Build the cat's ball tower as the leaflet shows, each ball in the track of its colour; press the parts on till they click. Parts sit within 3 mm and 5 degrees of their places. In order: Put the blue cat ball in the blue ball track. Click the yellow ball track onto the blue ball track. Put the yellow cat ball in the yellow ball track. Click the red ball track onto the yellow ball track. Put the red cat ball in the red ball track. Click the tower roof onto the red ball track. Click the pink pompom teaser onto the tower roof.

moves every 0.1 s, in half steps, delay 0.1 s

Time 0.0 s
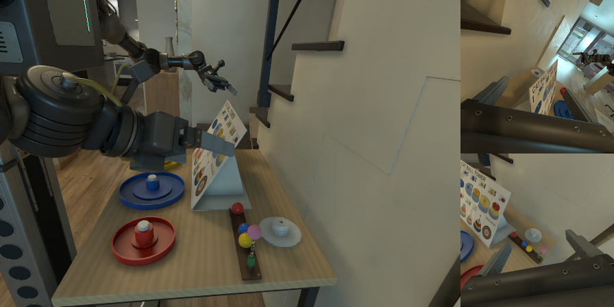C524 R491543344570543557572458444110e390521272 L496540512543523413416476452110e403519562

hold
R500494500 L500494500
R500480500e500482500 L500480500e500482500
R500462500e500462500 L500462500e500464500
R500446500e502446499 L500446500e500448500
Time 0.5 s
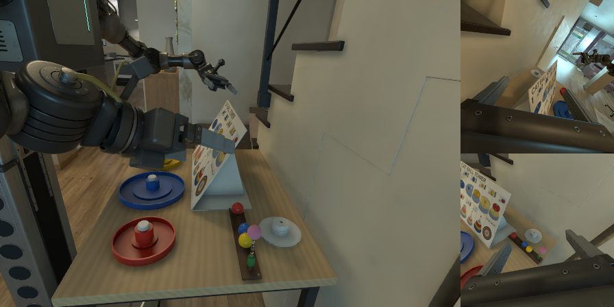C524 R491539344570543557572458444110e391518272 L497537512544523413416476452110e403516563

R497442499e501444497 L498444501e499446503
R500444500e501446497 L498444501e499448503
R500454500e498454501 L500454500e500452500
R500474500e496468506 L500472500e501464497
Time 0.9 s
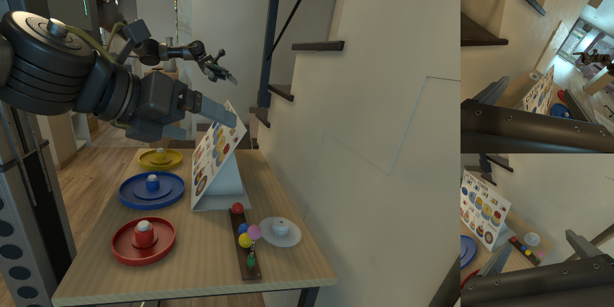C524 R491529344570543557572458444110e391507271 L496527513544523413416476452110e403506563

hold
hold
hold
hold
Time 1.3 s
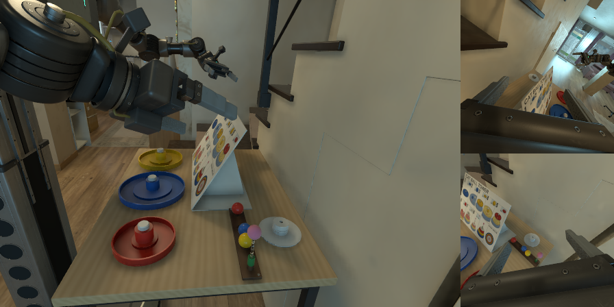C524 R491528344570544557572458444110e390506272 L496526512543523413416476452110e403504562

L500498500
R501500502500500500460
R505510507500500500460
R512526512497498503460
R520550522492496512460
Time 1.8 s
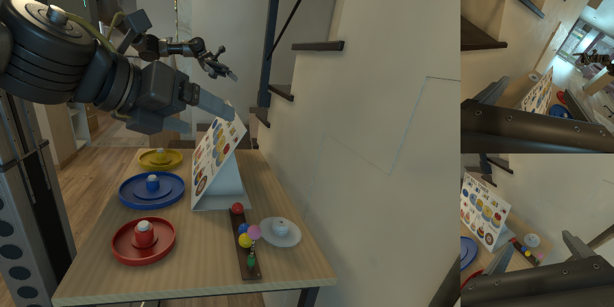C524 R492530345569544557572459444083e392507273 L496525512543523413416476452110e403504562

R530572531486492519471
R536592539481490527500
R538600543478488531500
R538604545477488534500
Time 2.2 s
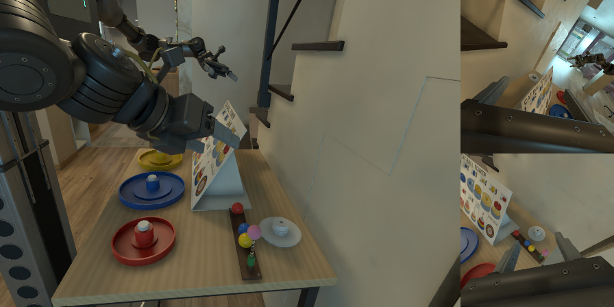C524 R497543351560557556579464451070e403510275 L496525512544523413416476452110e403504562

R536602543477488534500
R535602542475488534500e615538577
R535602542475486534500
R535600542475486534500
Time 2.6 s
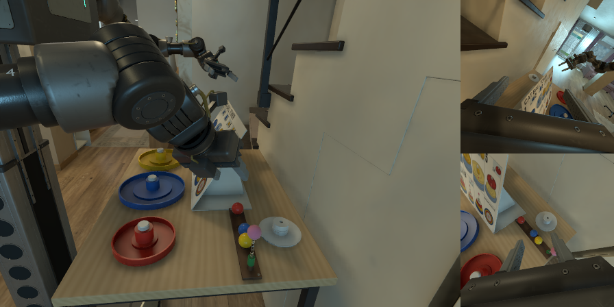C524 R505565360539578549591477464054e430518290 L496526512543523413416476452110e403504562

R536600543475486534500e613504591
R535602542475488534500e614488595
R532598539476488532500e610476595
R529590533480492526500e588482591
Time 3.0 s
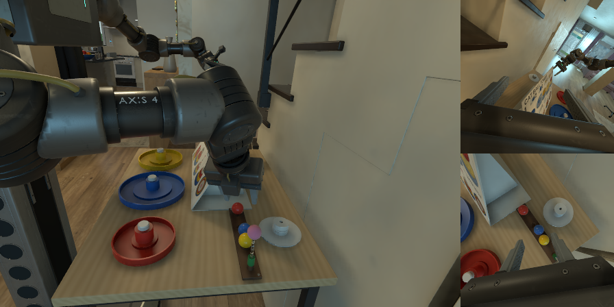C524 R511582367519590540596492473054e446519303 L496525512544523413416476452110e403504562

R525578528485494517500
R517556519
R507534510
R502518504
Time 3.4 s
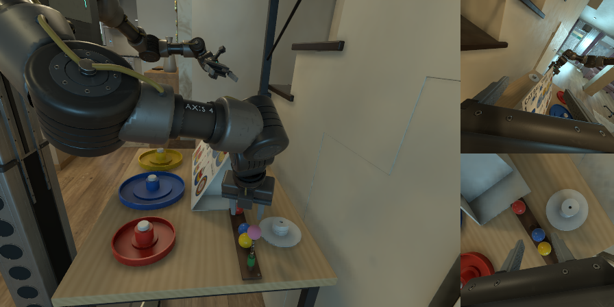C524 R516595372508594534597500478054e459517318 L497526513543523413416476452110e403504562

hold
hold
hold
R500510500
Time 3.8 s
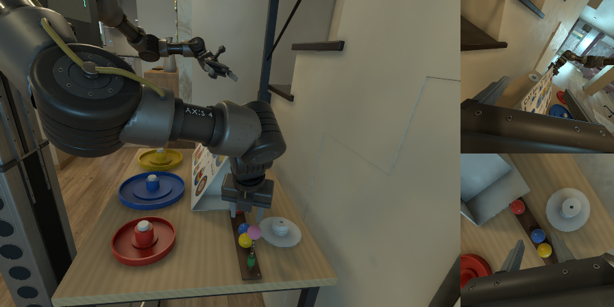C524 R516597372508594534597500477054e459517320 L496526512543523413416476452110e403504562

R501520502
R499538503498500501500
R502550504
R501556508
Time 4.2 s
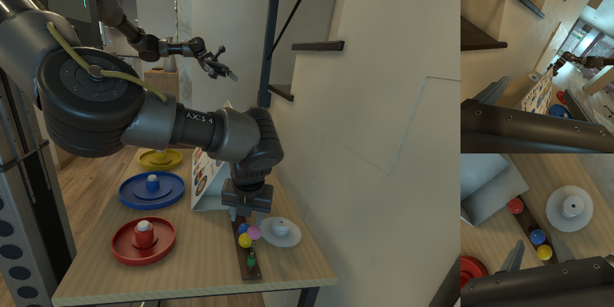C524 R516602373508594533597500477054e459518321 L496525512543523413416476452110e403504562

R501548508
R501534508
R502520504
R501508502
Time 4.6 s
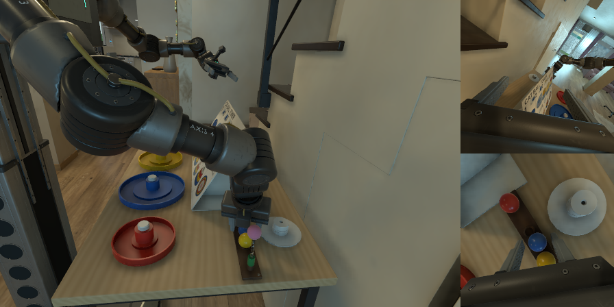C524 R516610374508594533597500477054e460520328 L496526513543523413416476452110e403504562

hold
hold
R500500500500500500460
R500502500500500500460
R501502502500500500460e506492500
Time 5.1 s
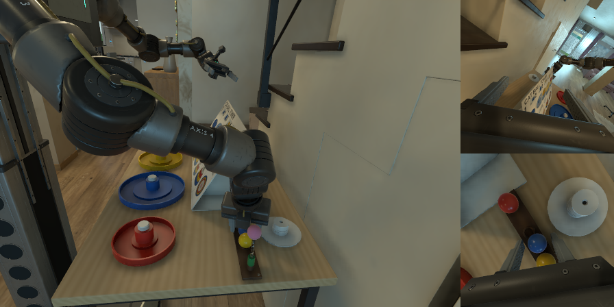C524 R516611374508594533597500477054e460520328 L496526512543523413416476452110e403504562

R500500500500500500460
R500498500500500500465
hold
hold
